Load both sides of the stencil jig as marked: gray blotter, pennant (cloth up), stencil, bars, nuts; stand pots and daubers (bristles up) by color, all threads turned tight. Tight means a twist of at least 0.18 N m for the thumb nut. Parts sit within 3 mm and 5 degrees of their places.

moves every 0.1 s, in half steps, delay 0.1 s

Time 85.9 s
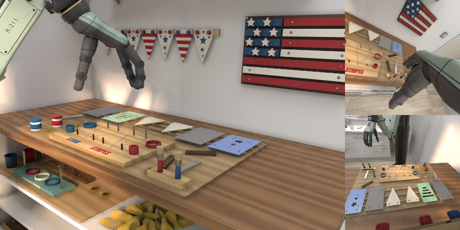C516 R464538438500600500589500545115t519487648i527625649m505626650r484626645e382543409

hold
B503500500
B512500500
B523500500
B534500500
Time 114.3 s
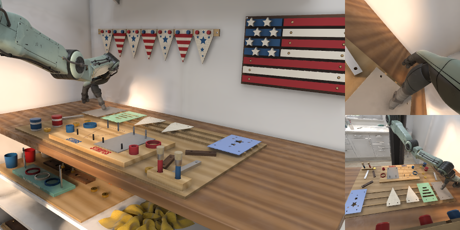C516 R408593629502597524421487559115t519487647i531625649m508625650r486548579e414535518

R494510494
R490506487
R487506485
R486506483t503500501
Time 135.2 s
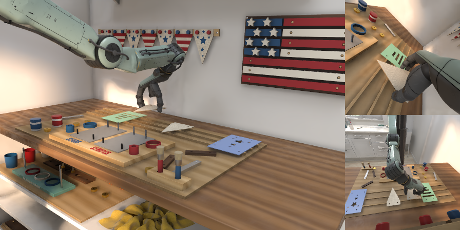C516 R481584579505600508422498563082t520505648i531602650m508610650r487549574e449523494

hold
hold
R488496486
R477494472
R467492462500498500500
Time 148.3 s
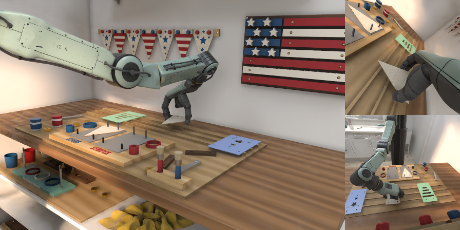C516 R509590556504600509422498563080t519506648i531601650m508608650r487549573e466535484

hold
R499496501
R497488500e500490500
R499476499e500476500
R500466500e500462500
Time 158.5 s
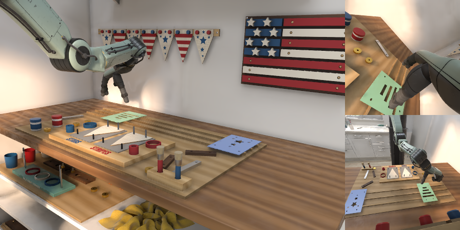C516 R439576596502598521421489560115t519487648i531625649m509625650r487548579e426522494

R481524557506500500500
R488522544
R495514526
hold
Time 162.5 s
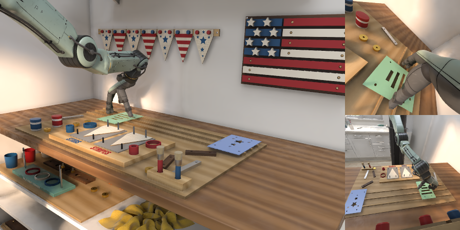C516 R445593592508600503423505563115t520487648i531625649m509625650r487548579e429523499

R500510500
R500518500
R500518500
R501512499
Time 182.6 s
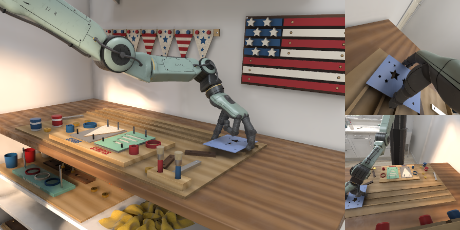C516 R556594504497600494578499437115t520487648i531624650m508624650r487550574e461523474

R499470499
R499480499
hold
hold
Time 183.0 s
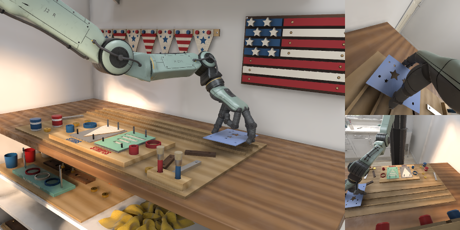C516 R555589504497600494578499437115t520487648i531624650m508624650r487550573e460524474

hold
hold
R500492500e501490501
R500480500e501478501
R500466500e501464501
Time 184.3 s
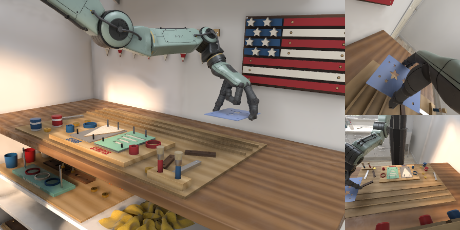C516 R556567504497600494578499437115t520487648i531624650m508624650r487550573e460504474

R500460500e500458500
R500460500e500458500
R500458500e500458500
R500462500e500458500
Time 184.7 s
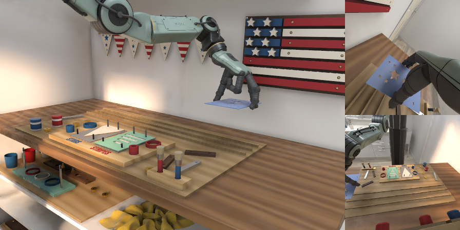C516 R556558504497600494578499437115t520487648i531624650m508624650r487550573e460495474

R500472500e501458501
R499486499e501474501
hold
R500500500
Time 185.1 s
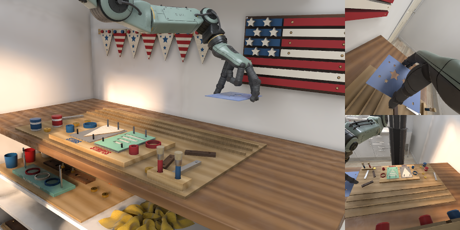C516 R555555504497600494578499437115t520487648i531624650m508624650r487550573e460489474

hold
hold
R494500500
R475506503
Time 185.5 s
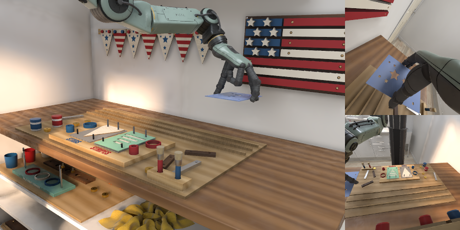C516 R555554504497600494578499437115t520487648i531624650m508624650r487550573e460489474

R452512509501500499500
R428518514
R411522517501500499500
R404524519503500497500
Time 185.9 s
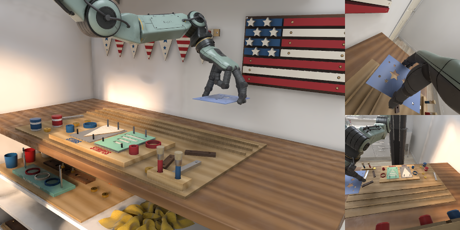C516 R541558506498600495578499437115t520487648i531624650m508624650r487550573e448503471

R403526520
R403526520503500500500
R403526520503502500500
R401528519503502500500
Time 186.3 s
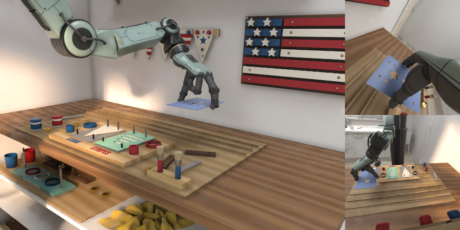C516 R520564511500600498578498437115t520487648i531624650m508624650r487550573e432515467

R403526520503500500500
R403526520503500500500
R403526520501500499500
R404526519501500499500
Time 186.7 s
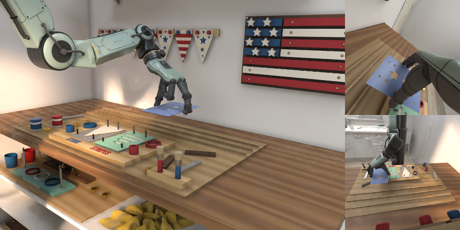C516 R498570515502600500578498437115t520487648i531624650m508624650r487550573e419522463

R404526519503500500500
R403526520503500500500
R403526520503500500500
R404526519503500500500
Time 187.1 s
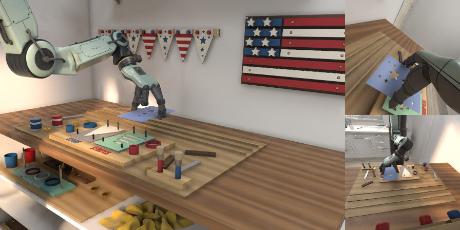C516 R477575519504600502578498437115t520487648i531624650m508624650r487550573e408526458

R404526519503500500500
R403526520503500500500
R404526522503500500500
R406526520503500500500
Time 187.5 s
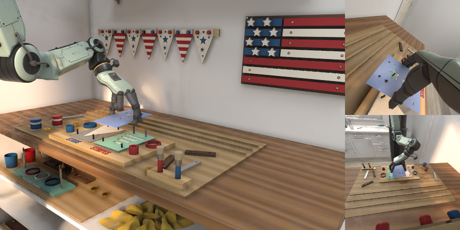C516 R455581523505600504578498437115t520487648i531624650m508624650r487550573e400528455

R410524519503500500500
R421522516503500500500
R439518511
R468512508
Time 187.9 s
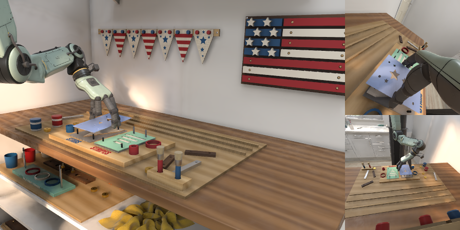C516 R438586526507600506577498437115t520487648i531624650m508624650r487550573e395529454

R490508504
R501506501
hold
R500502500
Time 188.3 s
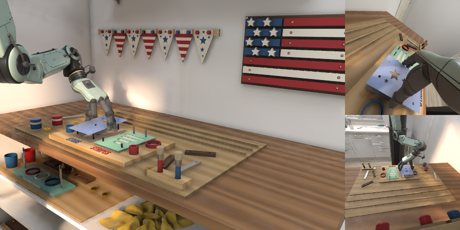C516 R437587526506600506578499437115t520487648i531624650m508624650r487550573e395529454

hold
hold
hold
R499502499
R499504499
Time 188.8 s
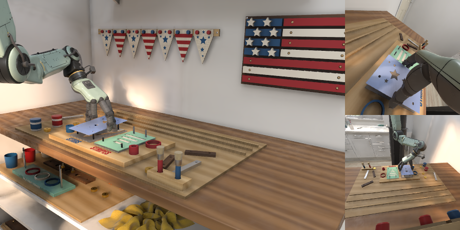C516 R437587526506600506578499437115t520487648i531624650m508624650r487550573e395529454

R499506499
R500506500
R500508500
R500508500
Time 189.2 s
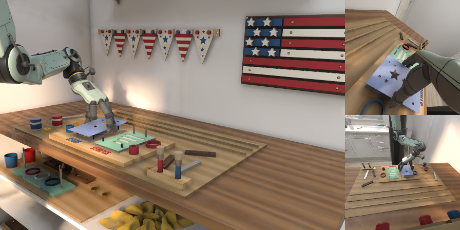C516 R437589526506600506578499437115t520487648i531624650m508624650r487550573e395529454

R500508500
R500508500501500499500
R500506500
hold
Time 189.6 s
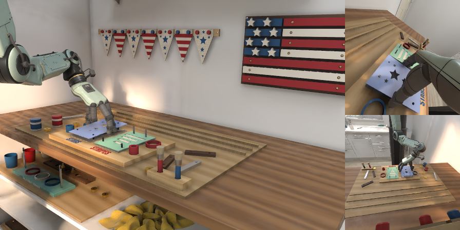C516 R437591526506600506578499437115t520487648i531624650m508624650r487550573e395529454

hold
R500504500497500503500
R500508500496500504500
R501510501496500504500
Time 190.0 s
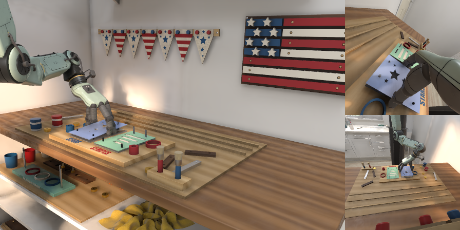C516 R437592526505600504578499437115t520487648i531624650m508624650r487550573e395529455

R501510501496500504500
R501508501496500504500
R501506501497500503500t500505501i499498500m500499500
Rt500502500i500499500
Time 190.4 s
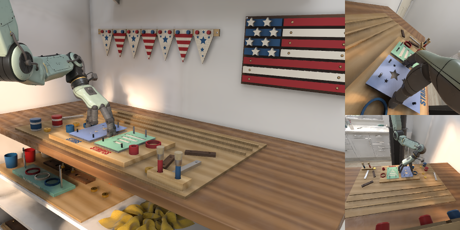C516 R437594527502600501578499437115t520487647i531624650m508624650r487550573e396528457

R500502500499500501500t500500501i500501500m500501500
Rt500500501
Rt500500501i500502499m500502500
hold
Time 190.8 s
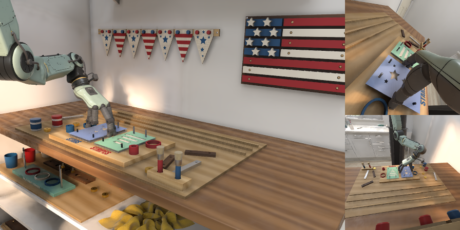C516 R437594527502600500577499437115t520486647i531624650m508624650r487550573e396528458

hold
R500480500500486500500i500502499
R499458501500470500500i500503499
R499448499500464503500i501504499
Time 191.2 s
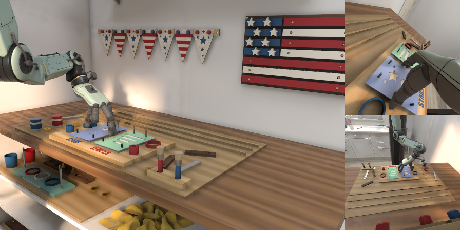C516 R437589527501600500584499446115t520486647i530621650m508625650r487550573e395529454

R500450497499466501500r500499503
R501468499500478500500i500502499r500499504
Rr500499505
Rt500501500
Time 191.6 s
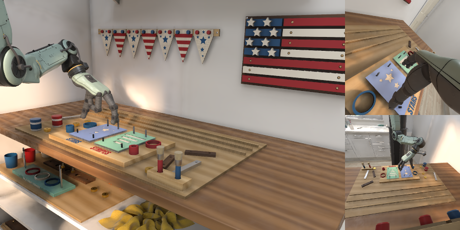C516 R437582526500600500592500461115t520486647i531625649m508625650r487548577e395530449

Rr500500502
hold
Ri498500500m499492500
Ri495500500m498462493
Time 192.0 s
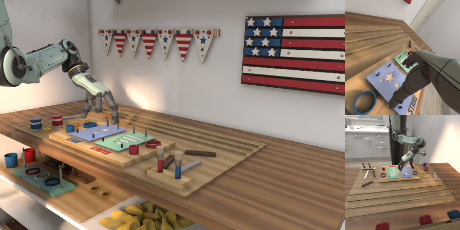C516 R437582526501600500592500460115t520487647i530625649m508623650r487548579e395530449

Ri492500500m498436468
Ri492500499m500443447
Ri497500500m498471453
hold
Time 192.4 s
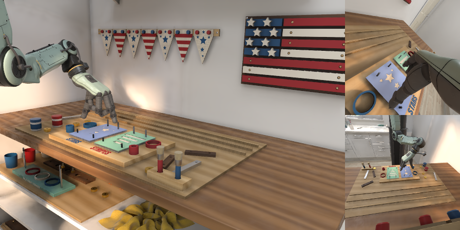C516 R437582527501600500592500460081t520488648i522621650m506554599r487548579e395530449

Ri497504499
Ri497502499m501499497
hold
B494500500
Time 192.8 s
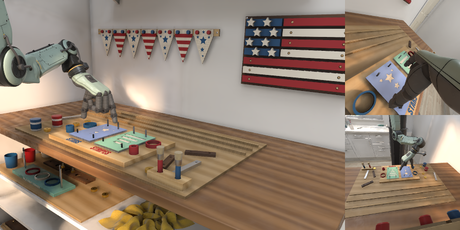C516 R437582527501600500592500460083t520487647i520625648m508552590r487548579e395530449

Rm500500499 B484500500
B477500500
B479500500
hold
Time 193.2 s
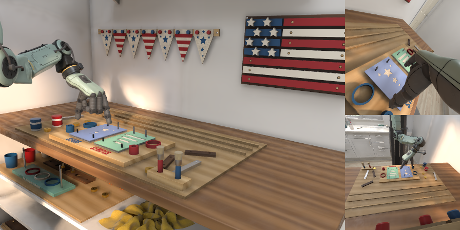C516 R429582523501600501592500460083t520487647i520625648m508552590r487548579e387530446

hold
hold
hold
hold
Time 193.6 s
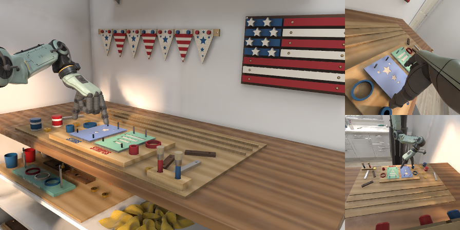C516 R430583523500600500592500460083t520487647i520625648m508552590r487548579e387530446

hold
hold
hold
hold
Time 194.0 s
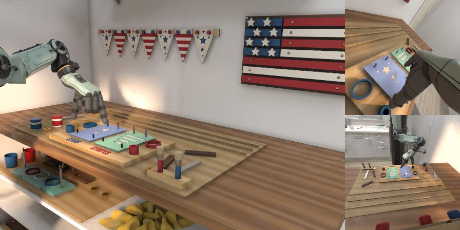C516 R429582523501600500592500460083t520487647i520625648m508552590r487548579e387530446

hold
hold
hold
R513496490t499509502i500497501
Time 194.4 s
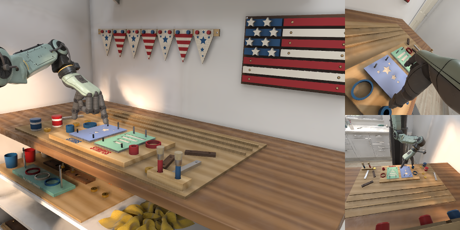C516 R429582523501600500592500460083t520487647i520625648m508552590r487548579e387530446

R528494480t499512502i500494502
R536492471t500514501i500491501
R540492467500498500500t500512500i500490501
R543492467t500510500i500490500
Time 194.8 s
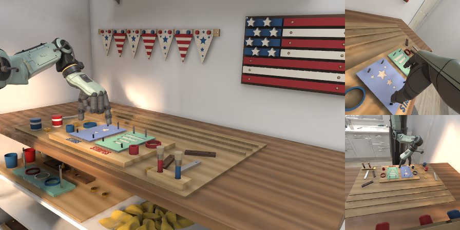C516 R437581517500600501592500461061t520503649i520614650m508552590r487548579e388531441

R545494465t500508499i500491500
R546496464t500509493i500490499
R547496462t501511486i500490494
R547498462499498499500t502509484i501490488
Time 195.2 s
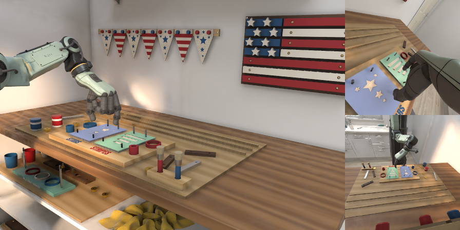C516 R447580509500600501592500461040t520517642i520600648m508552590r487548579e389532436

R546500464t502506487i502491484
R546500464t501506493i502492487
R547500462t500507497i501491493
R549500464501498499500t500504499i500496497
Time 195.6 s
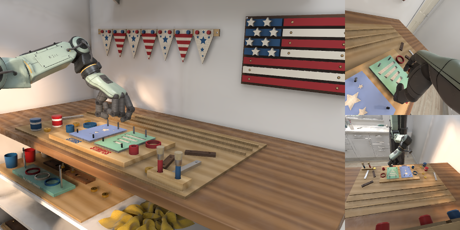C516 R458580501500600500593500462025t522526629i522588631m508552590r487548579e389532432

R549500464t500501500i500497499
R546500464t500499500i500496500
R546500464t500501500
R546500464t501500500i500499500
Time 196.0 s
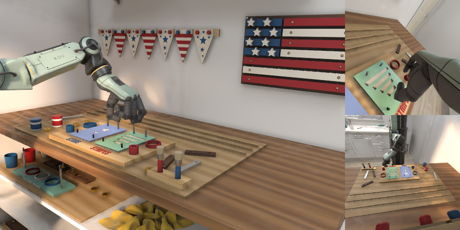C516 R468580493500600501593500463021t522527629i523583630m508552590r487548579e389533430

R546500464499498499500t500503499i500499499m500500498r500500498
R546500464t500501500i500499500m499500500r500500501
R547500462m500500501r500500501
R546500464t500501500i500498500m500500499r500500499
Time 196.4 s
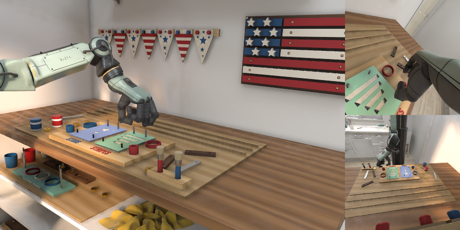C516 R479580485500600500593500464019t522529628i523582630m508552589r487548580e391532429

R546502464t500501500i500501500m500500501r499500500
R546508464t500501500i500501500m500500501r500500501
R545518465500498500500m500500501r500500501
R539528471
